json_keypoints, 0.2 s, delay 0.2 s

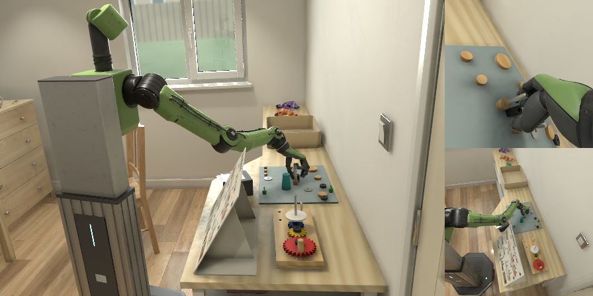R 486 -626 40, -22 -14 -97, 53 -85 0, 32, tips 15 23 124, 24 71 125, 6 71 126, -10 41 66. Base. Camera -1111 -880 737, 88 34 -32, 34 -94 -6
{"arm": {"points": [512.8, -610.1, 155.6, 472.5, -604.1, 39.8, 500.1, -648.6, 39.7], "thumb": [15.2, 23.3, 124.0], "index": [23.8, 70.6, 125.1], "middle": [6.0, 70.8, 125.6], "ring": [-9.9, 40.7, 66.1]}, "base": [0.0, 0.0, 0.000]}

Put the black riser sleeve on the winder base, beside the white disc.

{"arm": {"points": [513.4, -609.4, 153.4, 474.2, -605.5, 37.5, 499.8, -646.2, 37.5], "thumb": [15.2, 26.3, 124.0], "index": [23.8, 67.6, 125.1], "middle": [6.0, 65.8, 124.6], "ring": [-9.9, 40.8, 66.2]}}
